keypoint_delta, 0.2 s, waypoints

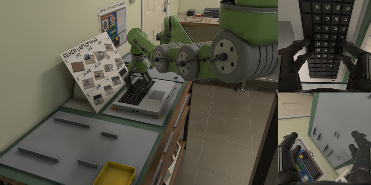R 130 431 1358, -11 70 70, 11 71 -69, 124, tips 18 -70 147, 18 70 147, -18 70 147, -18 -70 147. L -10 540 1052, 0 100 0, -94 0 34, 68, tips 19 42 147, 18 -42 146, -18 -41 146, -18 40 146. Base. Camera 1392, 0 47 88, 100 1 0

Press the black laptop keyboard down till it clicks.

R500501501500503497499496503t500501500m500500500r500500500 L501505500495500501504499498t500499500i500500500m500499501r500503500 B500500500
